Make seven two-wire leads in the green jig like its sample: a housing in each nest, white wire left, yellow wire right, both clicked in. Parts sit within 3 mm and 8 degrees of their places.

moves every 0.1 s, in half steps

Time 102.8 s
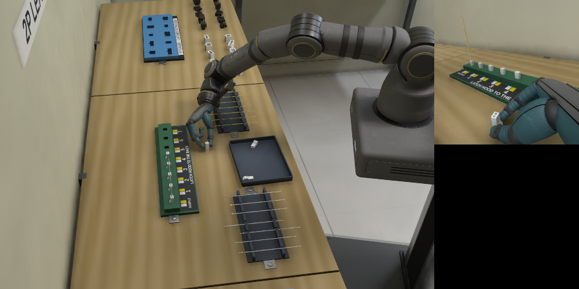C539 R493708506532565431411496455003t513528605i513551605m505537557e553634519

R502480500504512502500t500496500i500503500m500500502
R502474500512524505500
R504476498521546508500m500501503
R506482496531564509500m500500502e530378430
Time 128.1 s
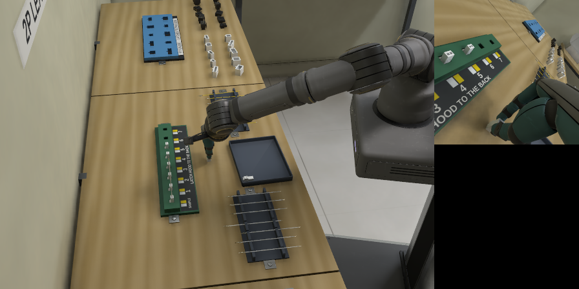C539 R495705494500600500480500598000t513531605i514547606m505536558e573623461

hold
R500484502t500506498i500494498
R500468502i501493498m500501498
R496448504500492500500t501506498
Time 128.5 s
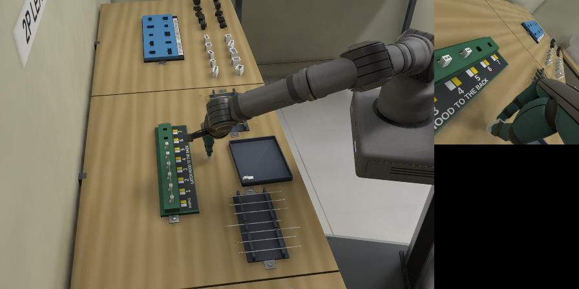C539 R495702494500600500480500598000t513531605i514547606m505537556e573621461

R489442509500482500500
R472454518500460502500
R458476527502440502500
R447494534502422502500
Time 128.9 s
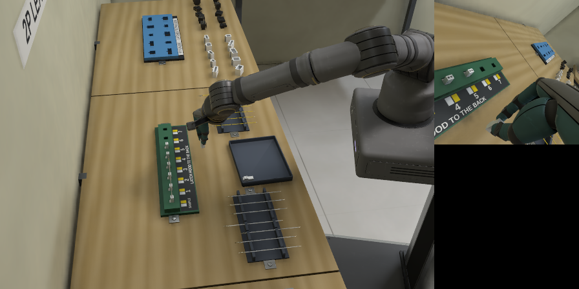C539 R490695497500600501456499590000t513531605i514547606m505537556e575615463

R443502538502412502500
R441504539502408504500
R439506541502406504500
R439508541500404504500
